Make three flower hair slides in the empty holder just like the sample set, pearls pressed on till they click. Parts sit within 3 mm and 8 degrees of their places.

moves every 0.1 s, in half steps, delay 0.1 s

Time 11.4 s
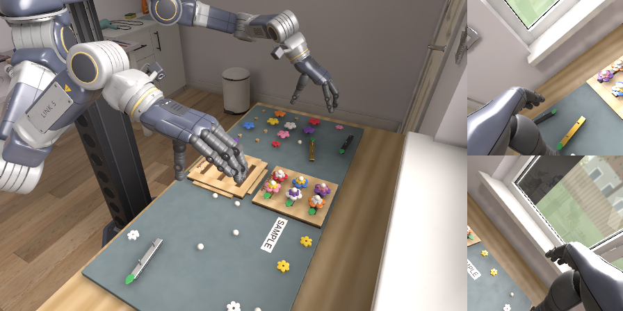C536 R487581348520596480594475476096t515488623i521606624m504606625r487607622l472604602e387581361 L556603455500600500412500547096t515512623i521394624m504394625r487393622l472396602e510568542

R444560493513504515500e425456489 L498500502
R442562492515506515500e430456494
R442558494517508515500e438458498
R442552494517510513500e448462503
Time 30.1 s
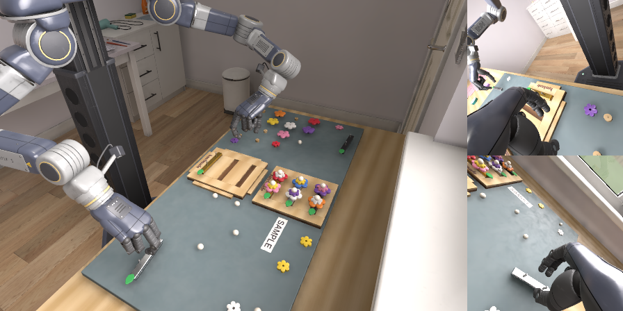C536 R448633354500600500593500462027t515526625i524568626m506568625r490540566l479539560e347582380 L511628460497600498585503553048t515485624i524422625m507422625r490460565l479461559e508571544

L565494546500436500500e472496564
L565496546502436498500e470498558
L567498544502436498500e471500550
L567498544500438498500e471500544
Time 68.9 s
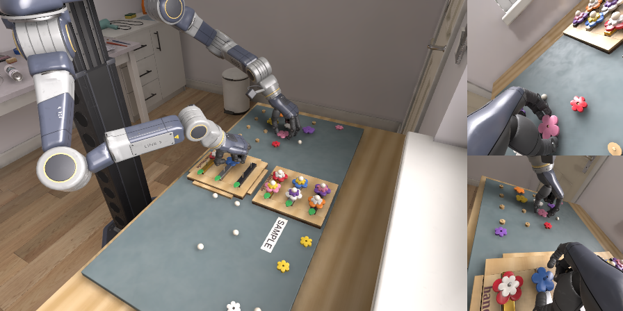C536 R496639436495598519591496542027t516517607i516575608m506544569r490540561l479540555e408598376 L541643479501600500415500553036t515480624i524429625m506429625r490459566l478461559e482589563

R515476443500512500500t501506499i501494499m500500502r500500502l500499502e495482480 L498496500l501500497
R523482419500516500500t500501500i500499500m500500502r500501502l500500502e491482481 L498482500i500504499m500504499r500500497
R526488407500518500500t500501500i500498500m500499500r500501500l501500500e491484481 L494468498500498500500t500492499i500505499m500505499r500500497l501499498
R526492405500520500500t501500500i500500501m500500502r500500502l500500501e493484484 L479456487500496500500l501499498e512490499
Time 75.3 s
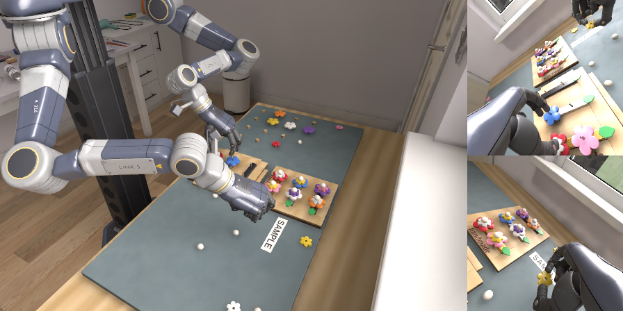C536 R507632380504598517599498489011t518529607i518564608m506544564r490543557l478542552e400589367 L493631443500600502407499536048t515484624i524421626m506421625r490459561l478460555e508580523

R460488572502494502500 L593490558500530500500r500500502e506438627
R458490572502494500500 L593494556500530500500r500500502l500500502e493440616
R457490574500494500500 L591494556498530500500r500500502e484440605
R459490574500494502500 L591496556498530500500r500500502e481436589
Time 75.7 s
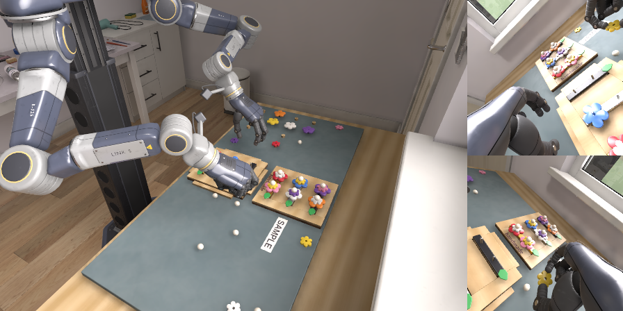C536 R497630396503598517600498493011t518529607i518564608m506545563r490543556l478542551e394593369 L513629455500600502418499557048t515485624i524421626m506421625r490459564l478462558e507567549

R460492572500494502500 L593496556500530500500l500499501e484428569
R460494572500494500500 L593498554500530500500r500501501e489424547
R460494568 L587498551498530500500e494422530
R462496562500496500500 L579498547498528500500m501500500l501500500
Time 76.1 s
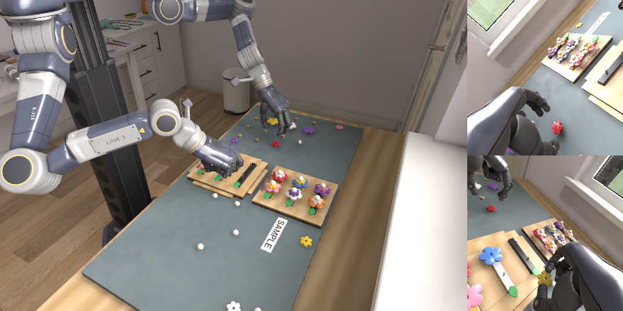C536 R489628412502599517600498497011t518529607i518564608m506545563r490543556l478542551e391597373 L534629467500600502433499574048t515485624i524421626m506421625r490460566l478461559e504550561

R466496558500494500500 L574498543498524500500
R469498554 L572498540498522500500
R471500550500496502500 L570500538498522500500e489542513
R473502546 L566504538498524500500e483580515
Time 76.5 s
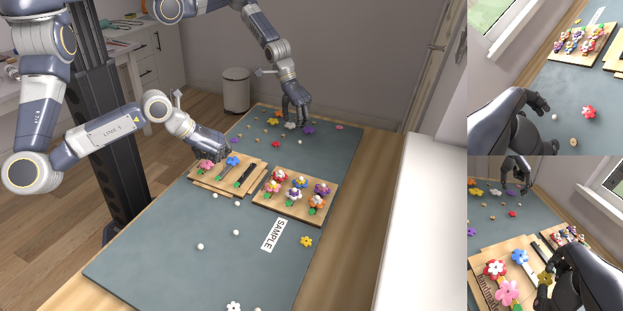C536 R481627424502599517600498500011t518529607i518564608m506545563r490543556l478542551e389601377 L551629477500600501446500584048t515485624i524421626m507421625r490460566l479461559e503547562

R475504543502496500500 L562508540500524500500e490578499
R478508535 L552514533500520500500e499556486
R487516517500498500500 L529520518500512500500
R496518504 L510520507500506498500
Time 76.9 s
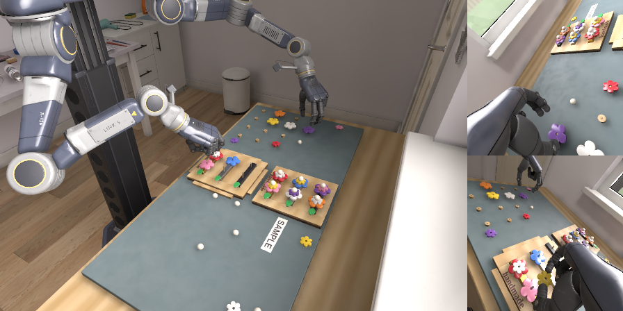C536 R477629433501598518600498502011t518529607i518564608m506545563r490543556l478542551e388603380 L564632485499600500460500592048t515485624i524421626m507421625r490460566l479461559e502560561

L500512500
hold
hold
hold
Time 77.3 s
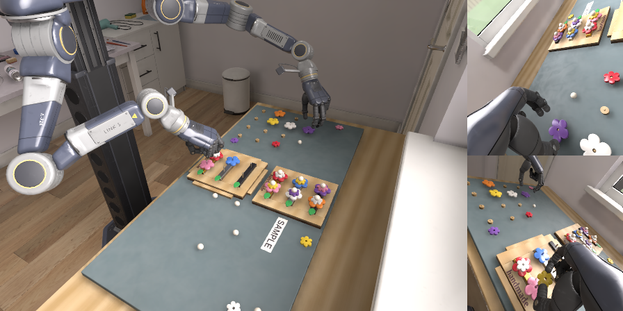C536 R477631433501598517600499503011t518529607i518564608m506545563r490543556l478542551e388603380 L564634485500600500461500592048t515485624i524421626m507421625r490460566l479461559e502561561

hold
R496500498
R496502496 L496496498
hold
L498498498
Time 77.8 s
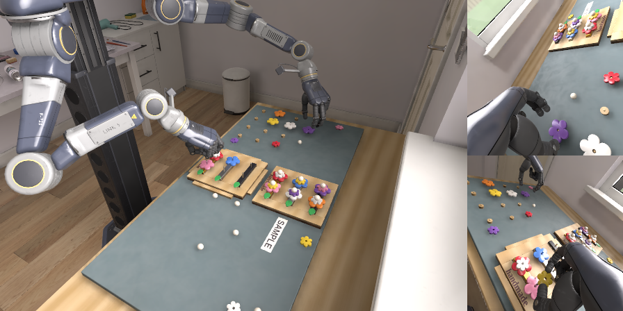C536 R477631432501598517600499503011t518529607i518564608m506545563r490543556l478542551e387602379 L564634485500600500461500592048t515485624i524421626m507421625r490460566l479461559e502561561

hold
hold
R496512502502502502500 L498508502
R496524504504504506500 L496520502500498500500
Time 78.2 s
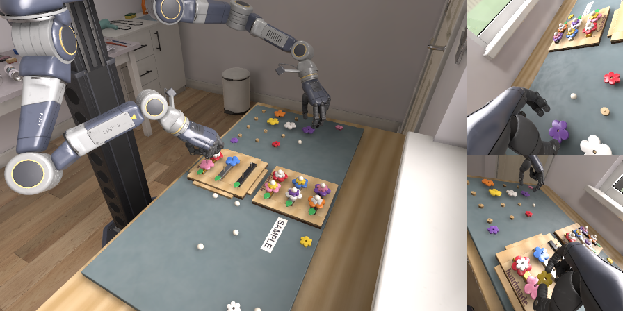C536 R477632432500598518600499502011t518529607i518564608m506545563r490543556l478542551e387603380 L564635485500600500461500592048t515485624i524421626m507421625r490460566l479461559e502562560

R498528504 L496530502
R498524502 L498532502t500496500i500505500m500504500
R498516500 L498528500t500490500i500506500m500510500
R498510498 L498518500t500495500i500506500m500505500
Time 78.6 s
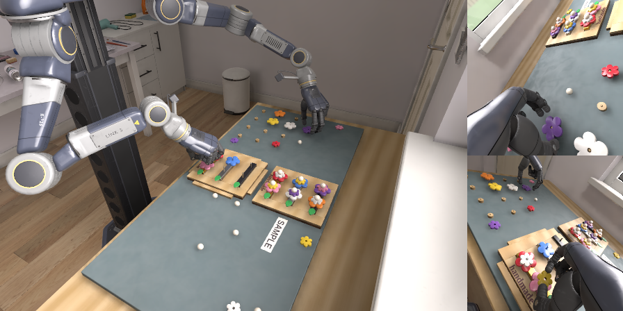C536 R476638433498598519600502501011t518529607i518564608m506545563r490543556l478542551e386603381 L564642485500600500461500592041t515481624i524425626m507425625r490460566l479461559e501566559

R498508500 L498508500t500496500i500506500m500505500
R496506500 L498502500t500499500i500502500m500501500
Lt501494499i499503499m500503499r500499498l500499498
Lt501494499i499502499r500500497l500500497
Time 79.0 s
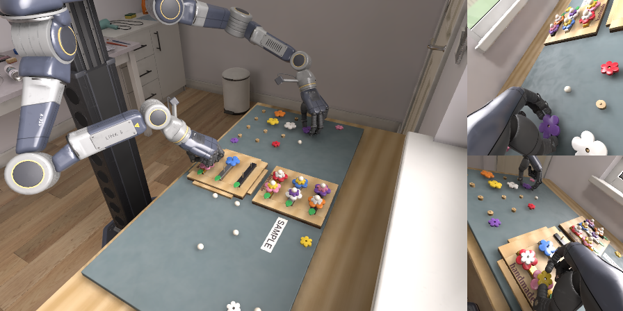C536 R476639433498598519600502501011t518529607i518564608m506545563r490543556l478542551e385603381 L564643485500600500461500592036t515479624i524428626m507429625r490460565l479461559e501567559

Lt501493499i499503499m500504499
Lt500494499r500500497l501500498
R500500500 Lr500500497l501499498
R498504500 Ll501499498
R498508502
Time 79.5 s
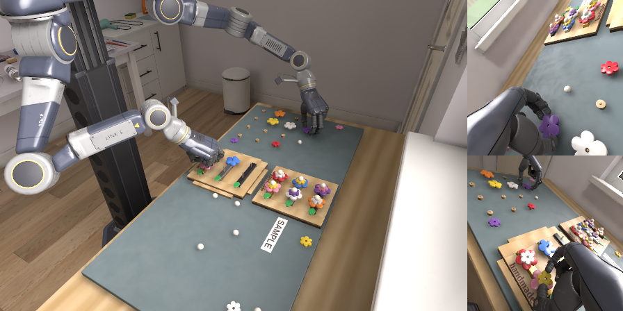C536 R476639433498598519600501501011t518529607i518564608m506545563r490543556l478542551e385603381 L564643485500600500461500592035t515478624i524428625m507429625r490460561l479460555e501567559

R498508500 Lr500499498l500499498
R498506500t499503498i500496499 L498498500
Rt500501499i500499499 L498488500e504490500
Rt500499500i500501500 L498478500e506480502
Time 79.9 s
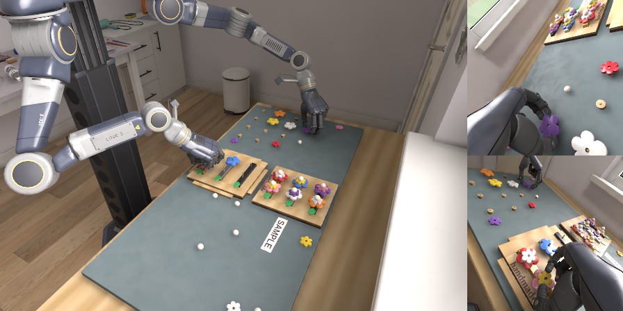C536 R476641433498598519600501501011t518529606i517564608m506545563r490543556l478542551e385603381 L564643485500600500461500592035t515478624i524428625m507429625r490459559l479459553e501566559

Rt500497500i500502500 L492466494500496500500
R498496500t500496500i500504500 L483462485500492500500
R498482500t500496500i500505500m500500501r500500501l500500501 L472460474500486500500
R500468496t499497500m500499505r500498503l501498503 L460462462500480500500
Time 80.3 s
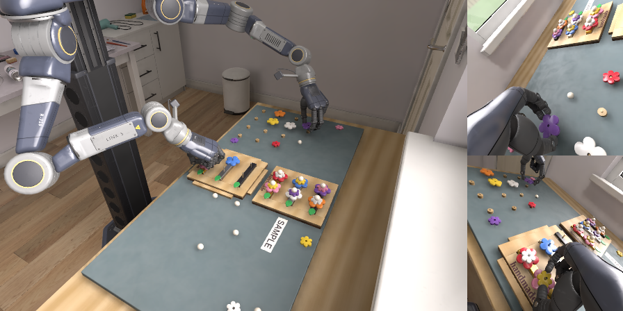C536 R476640433498598519600502501016t518526606i517567608m506545563r490543556l478542551e385603381 L562636483500600500456500590035t515478624i524428625m507429625r490459559l479459553e502559561

R517470477500502500500t499498500m500498507r500499503l501497504 L453468453500478500500e523426485
R539478454500506500500i499501499m500499508r500498506l500499504 L449474449500476500500t500493499i500504500r500499499e526422475
R554486437500508500500m500500506l500500502e519502491 L447478447500474500500t500492499l500500499e518460475
R560490430500510498500r500500504l500500502e535480478 L445480445500472502500t500491499m500504499r500499498e511500479
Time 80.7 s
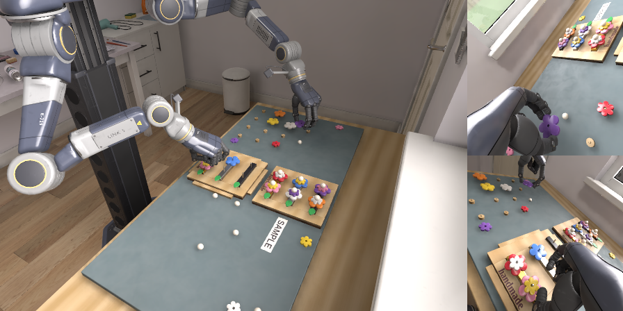C536 R483635426499598519600502498019t517523606i517570608m506543571r490541561l478540555e391603379 L552630473500600501442500582035t515478624i524428626m507429625r490459559l479459553e506545558

R564492428498510498500m500500502r500500502 L445480447498470502500i499505499l500499498
R567494424498510498500r500500502l501500502 L447484449498472500500r500499498
R565496426500510498500 L447484447500472498500
R565498426500510498500r500500502l501500502 L447486447500472500500e521526449
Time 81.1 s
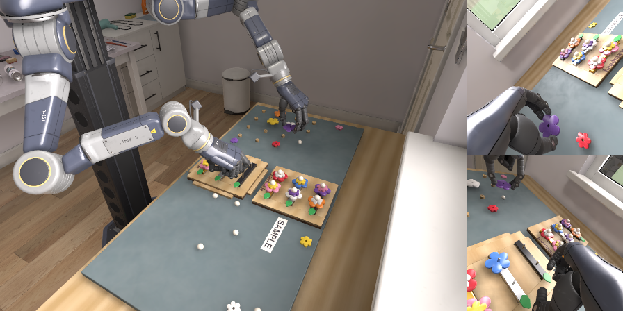C536 R497633410501598518600501491019t517523606i517571607m506543574r490541565l478540557e400597374 L541626461500600500427500568034t515478624i524429626m507429625r490458557l478458551e509551552

R565498426498510498500 L447486447500472500500
R565498424498510498500e545470483 L447488447500472500500
R565500426498510498500e547468485 L445490447500472500500
R565500426498512498500l500500501e549470489 L445492447500472500500
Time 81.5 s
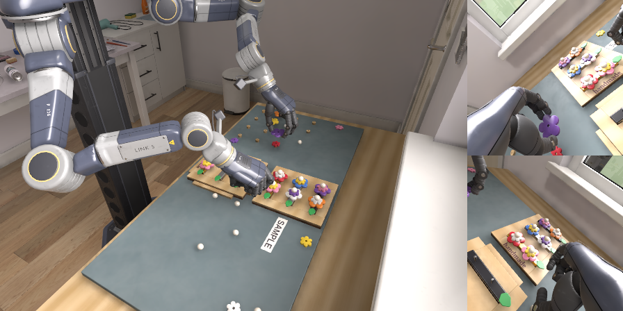C536 R512633393502598518599501484019t517523606i517571607m506543574r490541566l479539559e410591370 L529623449500600500414500551034t514478624i524429626m507429625r490457556l478458551e514556538

R565502426498512498500e552472495 L445494447500472500500
R565504426498510498500e556470501 L445494449500472500500
R562504428498510498500e560468506 L449496451500474500500
R560506432498510498500e561470512 L455500455500478500500
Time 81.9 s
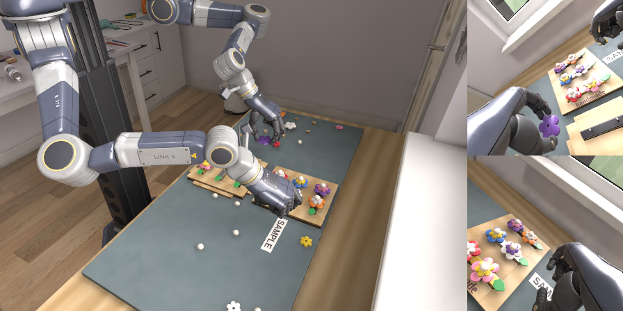C536 R527634377504598517597500476019t517523606i517571607m506543574r490541566l479539560e423584370 L518622437500600500405500532034t514478624i524429626m507429625r490457556l478458551e516560518

R554510439498508498500e559474518 L464504466500482500500
R543514451498506498500e555478521 L471510476500486500500t501494498i499503499m500503499
R524520471498504498500 L485514487500492500500r499500501l500501501
R507524490 L494516498t501494499
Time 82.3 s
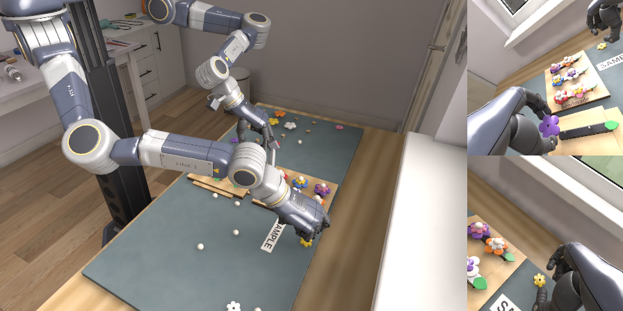C536 R539637364506598517596499471019t517523606i517571607m506543574r490541566l479539560e433579373 L511624430500600500402500519034t515478624i524429625m507429625r490457556l478458551e514563507

R498518500 Lr500500502l501501502
hold
hold
hold
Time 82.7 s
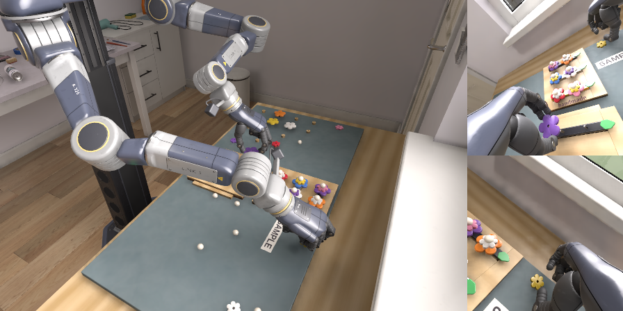C536 R539640363507598516595498470019t517523606i517571607m506543574r490541566l479539560e434580374 L510626430500600500402500519035t515479624i524429625m507429625r490457558l479459553e514564507

hold
L500500502
R498496506
L500500502
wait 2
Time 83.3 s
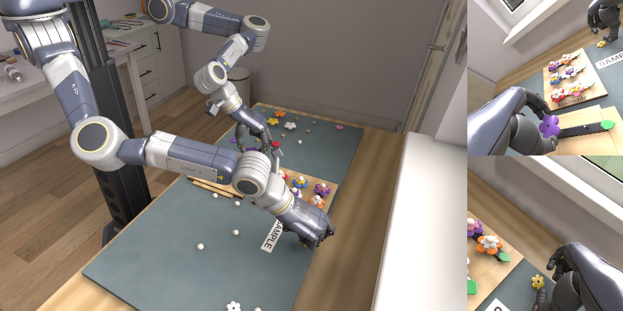C536 R539640364507598516595498470019t517523606i517571607m506543574r490541566l479539560e433580374 L511626430500600500402500519035t515479624i524429625m507429625r490457558l479459553e514564507

R500508502 L496516502502498498500
R504520504 L494534500504496498500
R504530504 L496540500
R502532504500498500500t500504500i500496500 L498534502
